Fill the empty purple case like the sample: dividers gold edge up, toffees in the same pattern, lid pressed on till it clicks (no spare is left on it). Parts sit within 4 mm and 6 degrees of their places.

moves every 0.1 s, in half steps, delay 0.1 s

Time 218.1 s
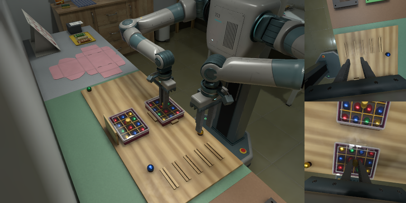C540 R509681455500600500448500585021e467608528 L545653389500600500415500447042e622570356

R501514503
R501518503
hold
hold
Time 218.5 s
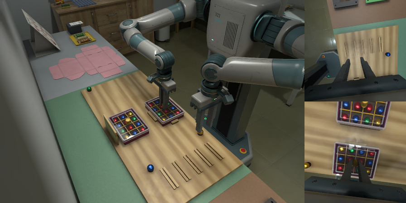C540 R509682455499600500448500585021e467609528 L545653389500600500415500447042e622570356

R501508503
R501500503500500500521
R501498503
R501494503
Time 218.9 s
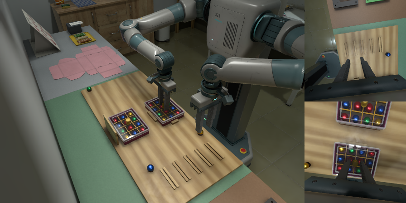C540 R509682455500600500448500585041e467609528 L545653389500600500415500447042e622570356

hold
R502492504
R501478503
R499456502e494470501
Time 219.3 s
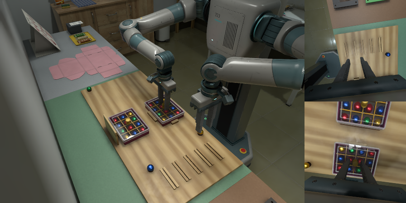C540 R510681455499600500448500585042e467609528 L545653389500600500415500447042e622570356

R495422504e491450504
R490396508e487432509
R479384515e485428519
R466386521e486426526
